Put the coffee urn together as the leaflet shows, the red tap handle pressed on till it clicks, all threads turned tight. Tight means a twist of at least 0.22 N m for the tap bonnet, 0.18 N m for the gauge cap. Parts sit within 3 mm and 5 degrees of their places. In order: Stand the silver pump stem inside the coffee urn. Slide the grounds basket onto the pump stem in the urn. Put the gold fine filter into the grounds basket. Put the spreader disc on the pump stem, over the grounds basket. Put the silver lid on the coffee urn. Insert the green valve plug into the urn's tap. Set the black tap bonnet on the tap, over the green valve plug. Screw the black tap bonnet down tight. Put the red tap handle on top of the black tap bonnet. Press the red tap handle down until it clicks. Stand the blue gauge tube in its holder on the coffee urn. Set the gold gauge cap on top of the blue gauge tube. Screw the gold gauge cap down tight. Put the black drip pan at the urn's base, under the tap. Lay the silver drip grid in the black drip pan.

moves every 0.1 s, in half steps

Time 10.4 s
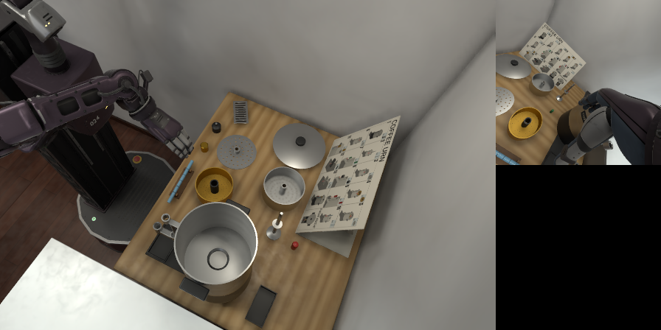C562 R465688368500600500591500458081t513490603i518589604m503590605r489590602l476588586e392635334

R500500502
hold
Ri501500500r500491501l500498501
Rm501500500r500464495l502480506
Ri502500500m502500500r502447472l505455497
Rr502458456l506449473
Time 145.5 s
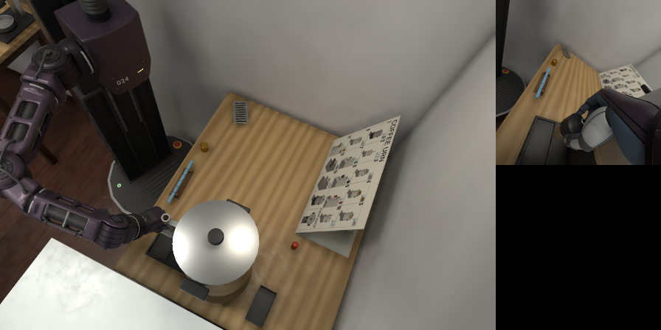C562 R451738328500600500574500567019t513517604i513561605m506537562r492534555l482533550e377677335

R500498502498572500500i502484496r500500497
R500498500498590500500t502513497i501488497m500500497l501500498e448472509
R500498500498594500500t502510498i501489498r500500498l500500498
R500498500500586500500t502512498i501487497m500500497r500500498l500500498
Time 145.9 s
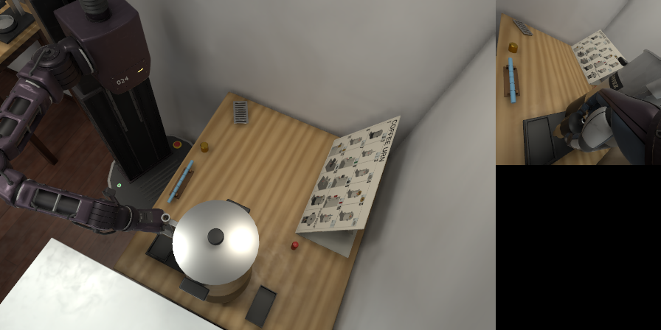C562 R451738328499600499598501517018t513518604i513561605m506537558r492533552l483533547e368673337

R500498502500580500500t502514497i502484496r500500498l500500498
R500498502500580500500t502516496i502482495m500500498r500500498
R500498500500586500500t501509498i501488497m500500498r500500498l500500498
R500498500500590498500t502512497i501485496m500500498r499500498
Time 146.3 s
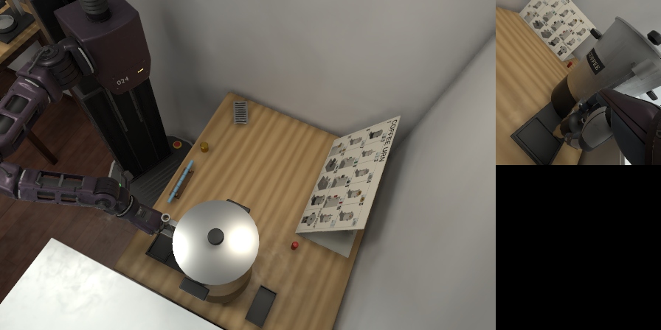C562 R451738328499600500592501462018t512518604i513561605m506537555r492533550l482533545e366672337

R500498498498600498500t502514497i501483496m500500498r499501498l500501499
R498498498498610500500t502513498i502485497m500501498l500501499
R500498500500608500500t501511498i502488498e575498483
R500498502500602500500t499507499i500492499r500501499l500501499
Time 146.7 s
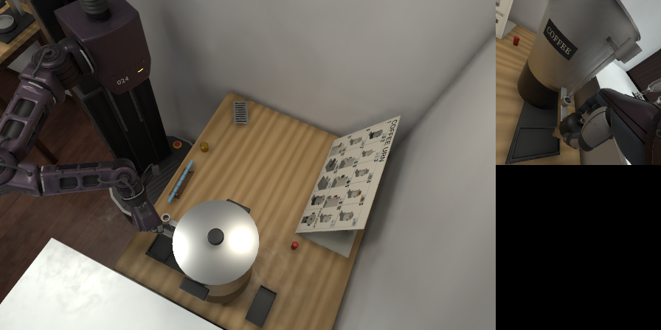C562 R451738328500600501545501411019t513518605i514560605m506538553r491534548l482534543e376675335

R498498502498590500500i500492498
R498498502498576502500r500501499e609404505
R496496498498554502500t502509498i501491498r500501499e581416511
Rt502509499i501493499
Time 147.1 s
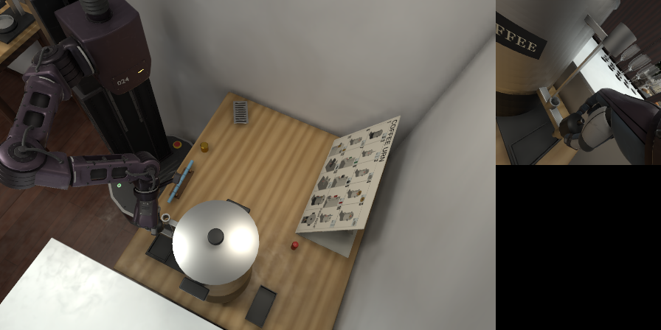C562 R451738327500600500494500400020t512517605i513560605m506538552r492535547l482535543e395661336

R496498500500508500500i500493499r500501500
hold
R500498502t501512497i500492498
Rt500510498i500494499
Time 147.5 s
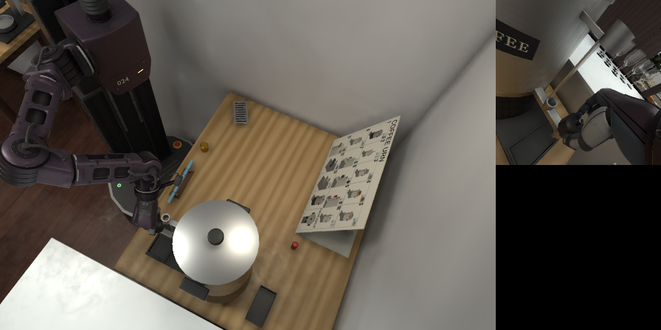C562 R450738327500600500491500400020t514516605i513559605m506538552r492536547l482535543e396660336

Rt500503500i500498500e504494502
R500500502500494500500t500498500i500501500
R500500502500472500500t501496500i501503500e484490501
R500500504500446500500t501495500i501505500
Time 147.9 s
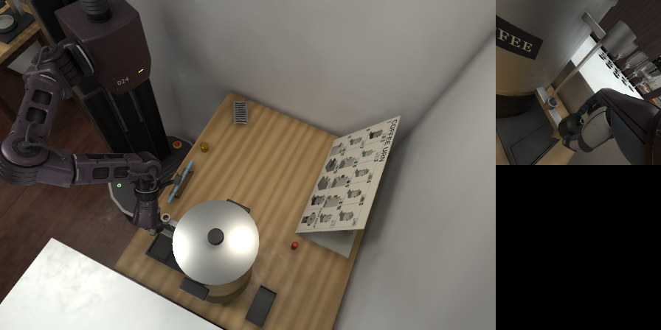C562 R451738327500600500498500400023t514513605i513560605m506538552r492536547l482535543e395659336

R500498504502418500500t500496500e422506497
R502498504502396500500t499499500i500503500m500499503r500500501l500499502e388538497
R502498504500384498500t499501500i499502500m500500505r500498505l500499504e376560504
R500498502500386498500t499502500m500500505r500499503e396550510
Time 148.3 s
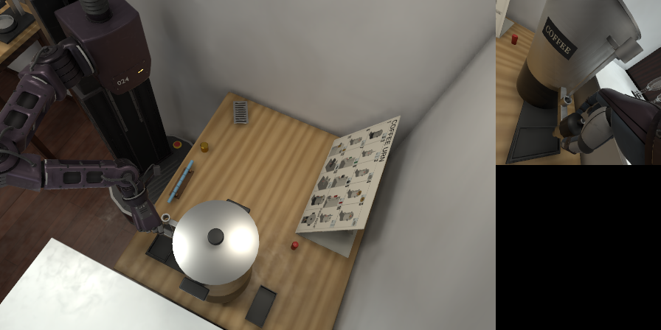C562 R451738328499600501560501420028t513511605i513565605m506537555r492535549l482534545e377665336

R500498502500400498500m500500505r500498503
R502498504500408500500i500501500m500499504r500498503l501499503
R502498504500418498500m500499504l501499503
R502498502500428498500r500500502
